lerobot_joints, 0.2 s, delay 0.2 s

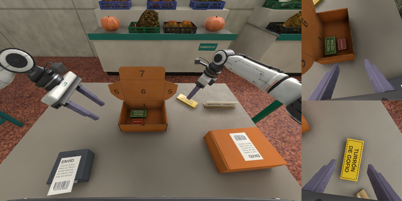R joints 75 37 -76 61 83 -77 -27, 627 -261 92, 16 18 -97, 76 -64 0, 79. L joints 59 66 -52 108 106 -83 -52, 423 225 189, 1 -52 -86, -100 0 0, 64. Torso joints 387. Base. Head 0 48. Camera 149 0 554, 67 0 -74, 0 -100 0
{"right_j1.pos": 75.5, "right_j2.pos": 36.6, "right_j3.pos": -75.6, "right_j4.pos": 61.5, "right_j5.pos": 83.3, "right_j6.pos": -76.8, "right_j7.pos": -27.1, "right_grip.pos": 62, "left_j1.pos": 58.6, "left_j2.pos": 66.3, "left_j3.pos": -51.5, "left_j4.pos": 108.4, "left_j5.pos": 105.6, "left_j6.pos": -83.0, "left_j7.pos": -51.6, "left_grip.pos": 50, "t1.pos": 386.6, "forward.pos": 0.0, "left.pos": 0.0, "turn_left.pos": 0.0, "pan.pos": 0.0, "tilt.pos": 47.9}

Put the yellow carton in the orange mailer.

{"right_j1.pos": 72.9, "right_j2.pos": 34.8, "right_j3.pos": -75.9, "right_j4.pos": 59.2, "right_j5.pos": 81.8, "right_j6.pos": -73.7, "right_j7.pos": -26.6, "right_grip.pos": 59, "left_j1.pos": 58.6, "left_j2.pos": 66.3, "left_j3.pos": -51.5, "left_j4.pos": 108.4, "left_j5.pos": 105.6, "left_j6.pos": -83.0, "left_j7.pos": -51.6, "left_grip.pos": 50, "t1.pos": 386.5, "forward.pos": 0.0, "left.pos": 0.0, "turn_left.pos": 0.0, "pan.pos": 0.0, "tilt.pos": 47.9}
